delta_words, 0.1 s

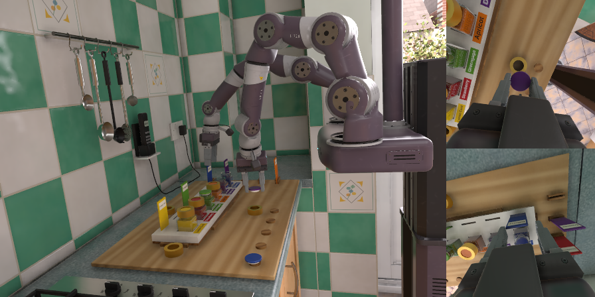R -82 294 1384, -12 99 4, 29 -1 96, 62. L 72 328 1064, 4 96 28, 99 -1 -12, 41. Base. Camera 443, -2 18 98, 100 10 0

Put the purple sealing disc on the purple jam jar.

R right 35 up 1 away 22 tipaway 1 tipleft 3 open 3 L left 30 up 14 away 55 ccw 12 close 39 B500500500
